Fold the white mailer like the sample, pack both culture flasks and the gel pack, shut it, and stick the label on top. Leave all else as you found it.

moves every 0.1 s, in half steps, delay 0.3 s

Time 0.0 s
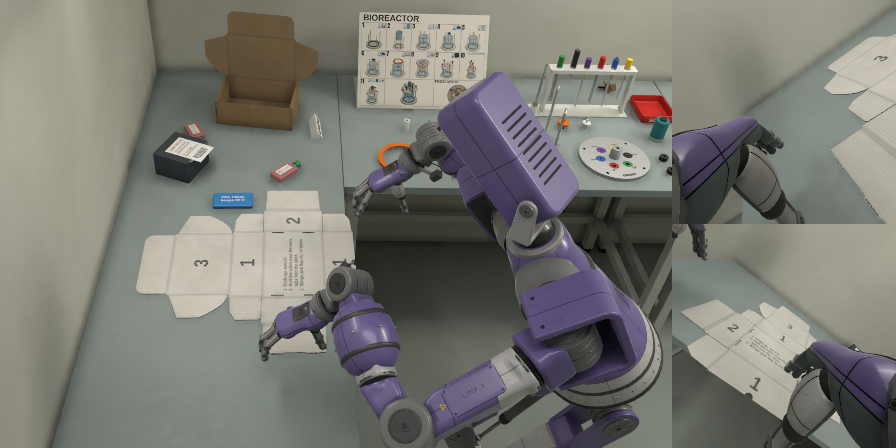C541 R542791592500600500400500493096t515488623i521606624m504606625r487607622e628780611 L493801494500600500600500507096t515512623i521394624m504394625r487393622e545772428

hold
R500494500 L500492500e506508508
R500478500e500482500 L498476501e517514520
R500462500500500503500e498466501 L498458501500500503500e524506529
R498448501e498458504 L499446498e527496533
R500444500e493452508 L502442499e526490535
R500450500e495456506 L500450500e525482531
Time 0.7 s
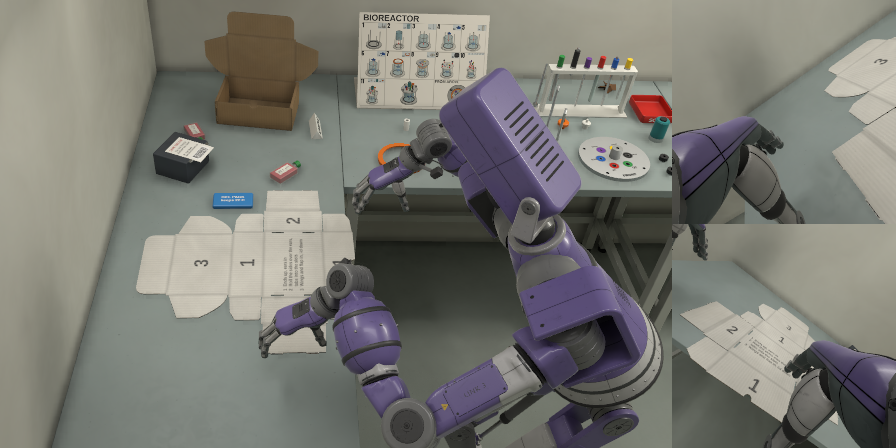C541 R542787592500600500400500493096t515488623i521606624m504606625r487607622e628778611 L493797494500600500600500507096t515512623i521394624m504394625r487393622e546773430

R500456500e498456504 L500456500e528480531
R500466500e503458500 L500470500e533484531
R502486499500500497500e508468497 L501492502500500497500e537494530
L503506500e528506524
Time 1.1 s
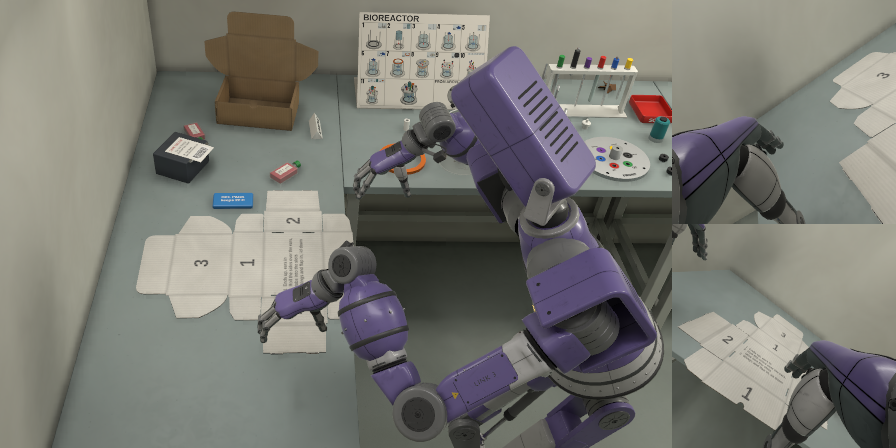C541 R542776593499600500400499493096t515488623i521606624m504606625r487607622e627769612 L492785494499600500600501507096t515512623i521394624m504394625r487393622e552771437

hold
R500502500
hold
hold
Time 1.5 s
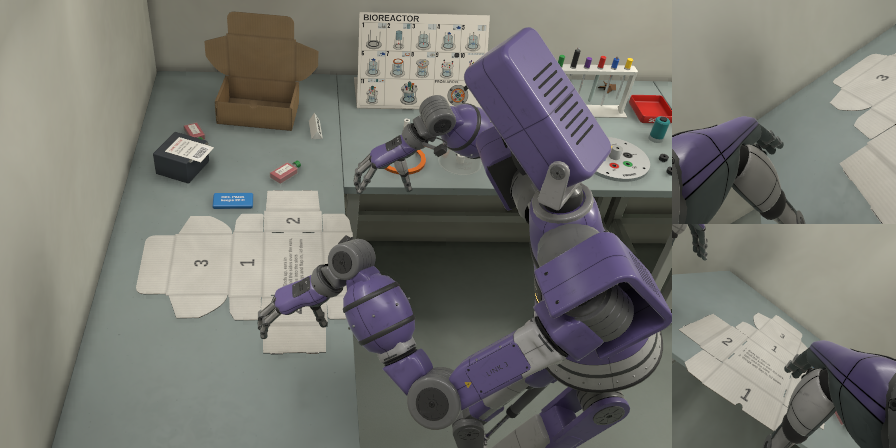C541 R542773592500600500400500493096t515488623i521606624m504606625r487607622e628762612 L493784494501600500600499507096t515512623i521394624m504394625r487393622e558769443

B499498500
B495494499
B490487498
B485480496
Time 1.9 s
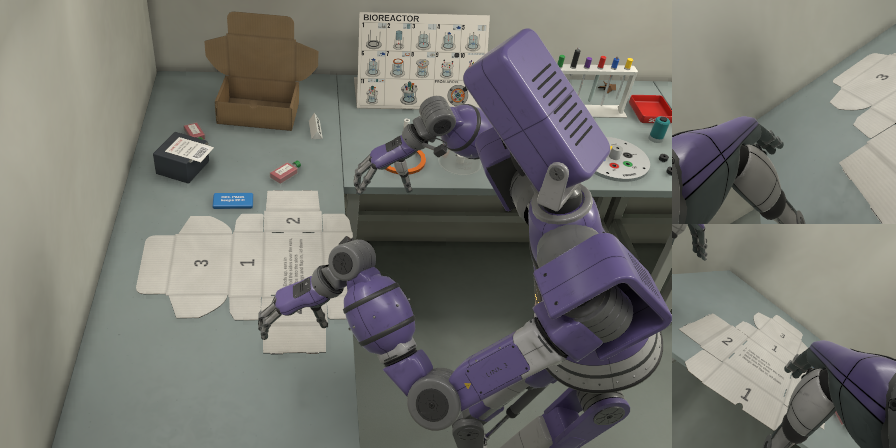C541 R542773592500600500400500493096t515488623i521606624m504606625r487607622e628763612 L493783494500600500600500507096t515512623i521394624m504394625r487393622e559770443

B480474495
L501498504 B477470495
B475467495
B474466494
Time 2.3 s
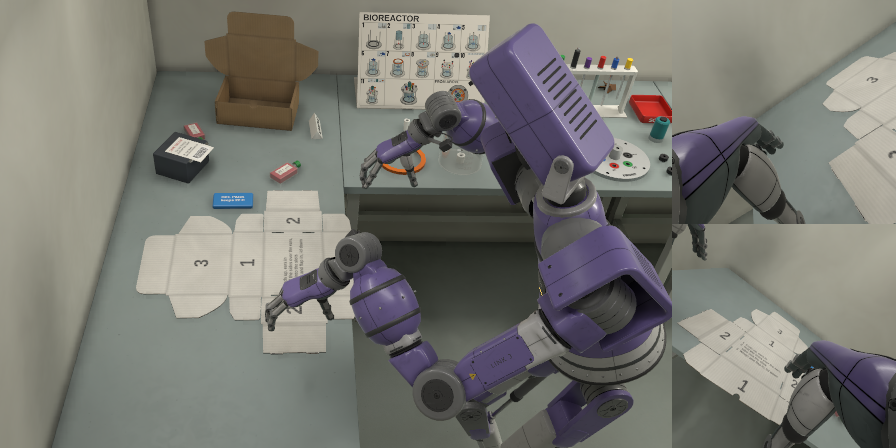C541 R547773599500600500400500494096t515488623i521606624m504606625r487607622e632762617 L497783502500600500600500506096t515512623i521394624m504394625r487393622e561770449

B474467494
B475468495
B478471496
B482476496
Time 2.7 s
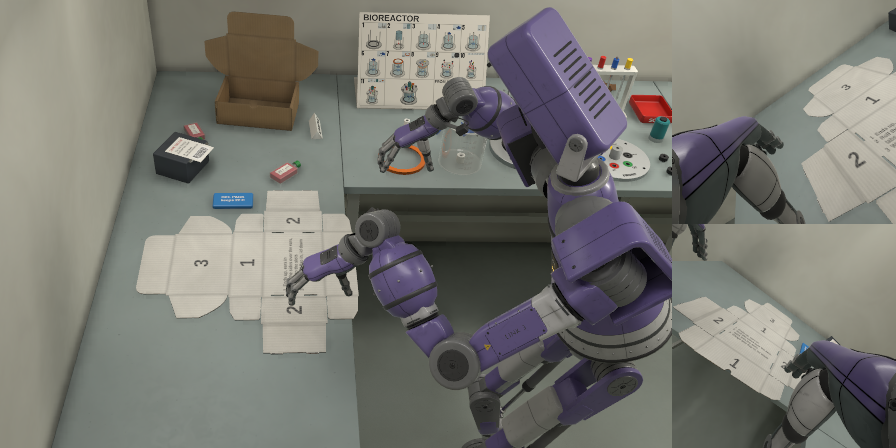C541 R558773616500600500400500495096t515488623i521606624m504606625r487607622e643762631 L507783519500600500600500505096t515512623i521394624m504394625r487393622e570770464

B486482496
B492489498
hold
hold
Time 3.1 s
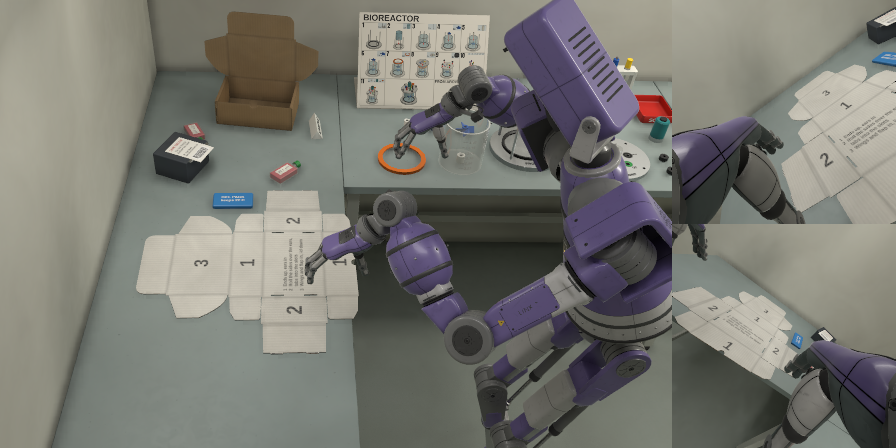C541 R568773629500600500400500497096t515488623i521606624m504606625r487607622e654763644 L516783533500600500600500503096t515512623i521394624m504394625r487393622e578770478

hold
hold
hold
E502500
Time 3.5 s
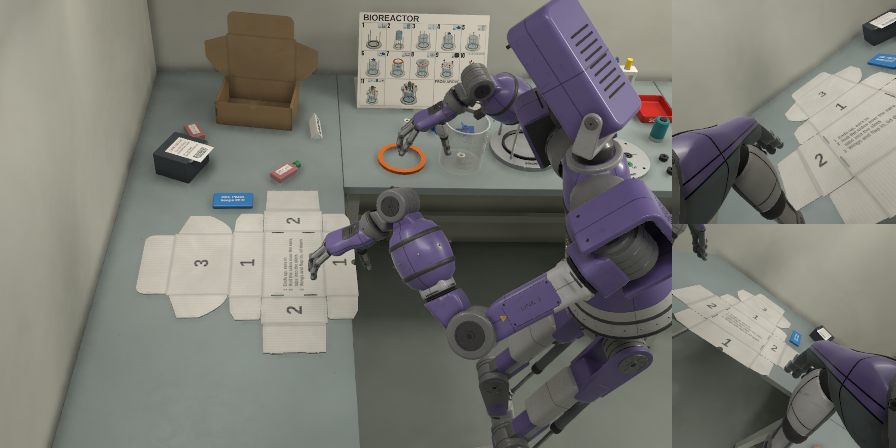C541 R569773631500600500400500497096t515488623i521606624m504606625r487607622e656763647 L516783535500600500600500503096t515512623i521394624m504394625r487393622e580770481

E519501
E548503
E580506
E602507
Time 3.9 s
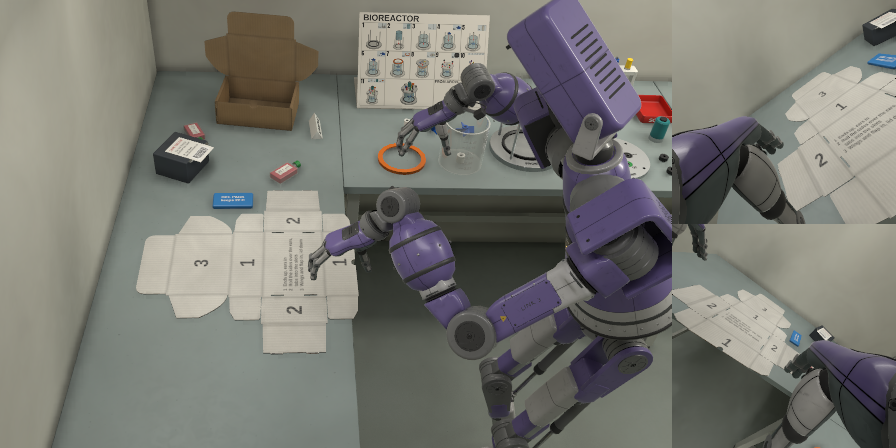C541 R570773631500600500400500497096t515488623i521606624m504606625r487607622e656763647 L517783535500600500600500503096t515512623i521394624m504394625r487393622e580770481

E605507
E588506
E555504
hold
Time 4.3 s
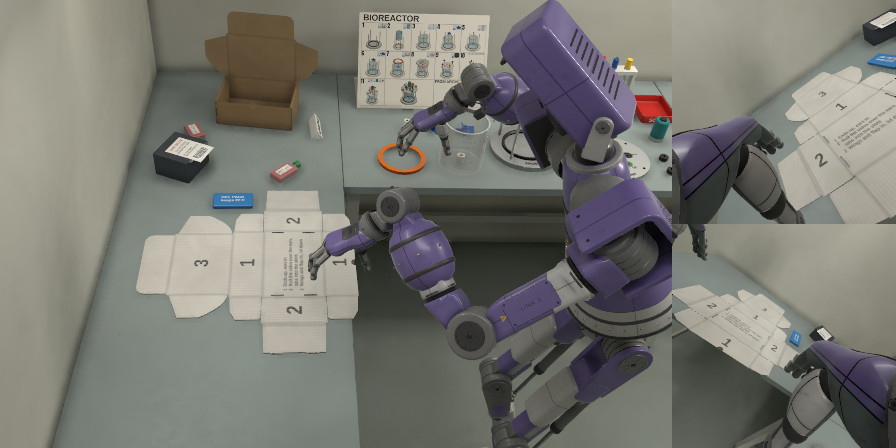C541 R570773631500600500400500497096t515488623i521606624m504606625r487607622e656763647 L517783535500600500600500503096t515512623i521394624m504394625r487393622e580770481

hold
hold
hold
hold
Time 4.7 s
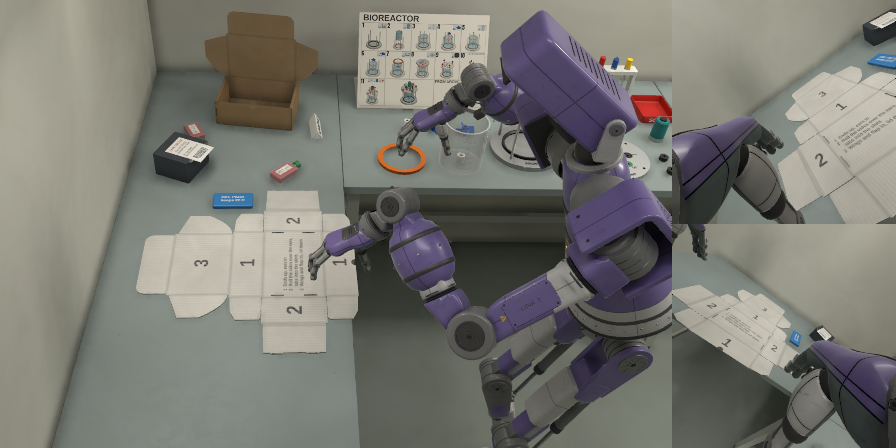C541 R570773631500600500400500497096t515488623i521606624m504606625r487607622e656763647 L517783535500600500600500503096t515512623i521394624m504394625r487393622e580770481

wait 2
Lr500502501
Li501500500m501500500r500525500
Li502500500m502500500r501555484
Li502500500r502558458
Lr502536447
Lr501510466
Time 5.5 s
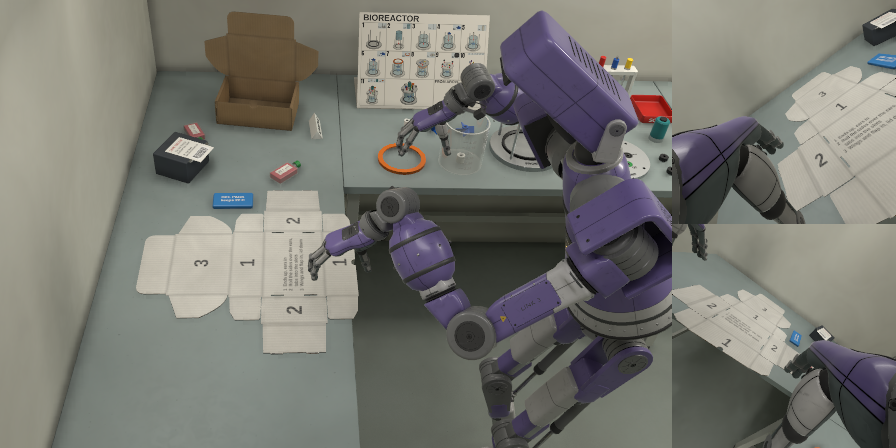C541 R570773631500600500400500497096t515488623i521606624m504606625r487607622e656763647 L517783535500600500600500503096t515512623i521394624m504394625r488401623e580770481

Lr501501486
Lr501500495
hold
Rr500498500
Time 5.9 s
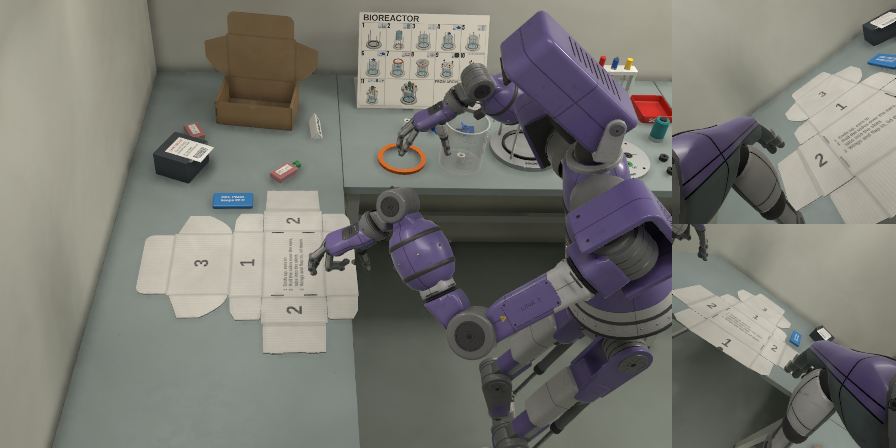C541 R570773631500600500400500497096t515488623i521606624m504606625r487607622e656763647 L517783535500600500600500503096t515512623i523394624m506394625r490460571e580770481

Ri501500500m501500500r500475500
Ri502500500m502500500r501445484
Ri502500500r502442458
Rr502464447
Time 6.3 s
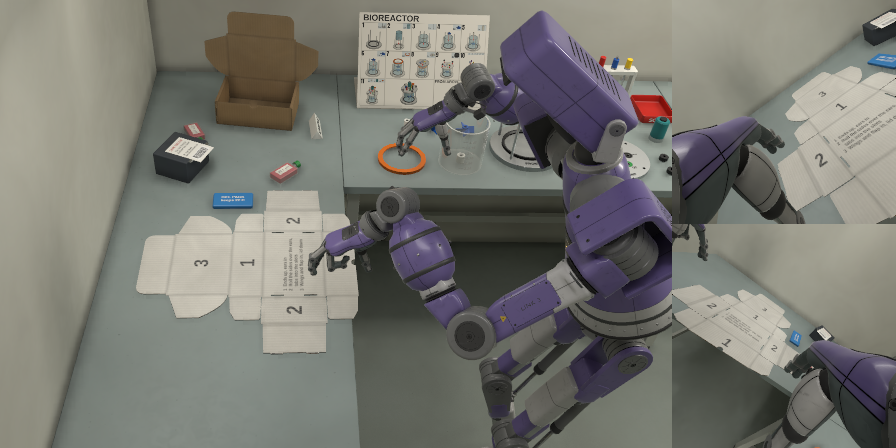C541 R570773631500600500400500497096t515488623i521606624m504606625r487606622e656763647 L517783535500600500600500503096t515512623i523394624m506394625r490460566e580770481

Rr501491466
Rr501499486
Rr501500496
R492504499 L494506503500502500500
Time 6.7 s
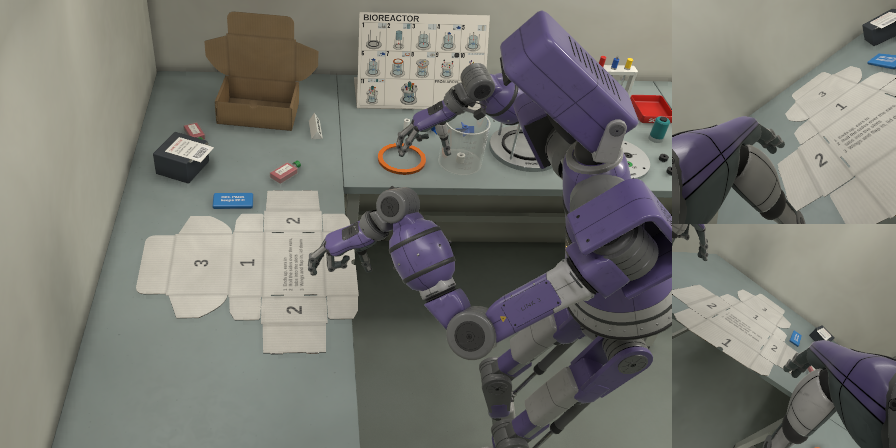C541 R570773631500600500400500497096t515488623i523605624m506606625r489541581e656763647 L517783535500600500600500503096t515512623i523394624m506394625r491460566e580770481

R459522492500494502500 L475530510498510502500e491488487
R426540485500488502500 L454556520496518504500e489486489
R410548482502486502500 L444568523496522504500e494492503
R410548480502486504500 L444568525498522504500
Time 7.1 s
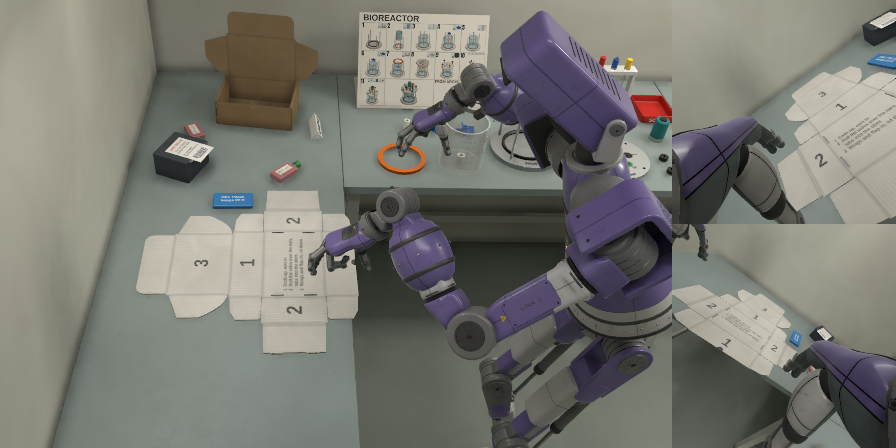C541 R569773631500600500400500497096t515488623i523606624m506606625r490540567e656762647 L516784535500600500600500503096t515512623i523394624m506394625r491460566e580770481

R410548480502486504500 L446568525498522504500
R410546482500488504500 L446568525498522504500
R408546482500488504500e423504497 L444568525498524504500
R408548480500486504500e422524481 L442570525499524506500
